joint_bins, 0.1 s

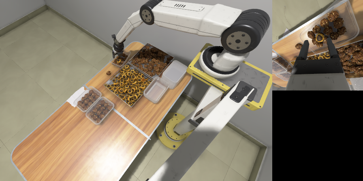R joints 1 98 48 0 18 -161, 685 -14 87, 27 -1 -96, -34 -94 -9, 51. Camera 149 431 875, 28 -35 -90, -78 -63 0

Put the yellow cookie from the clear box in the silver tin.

128 135 121 128 129 128 176
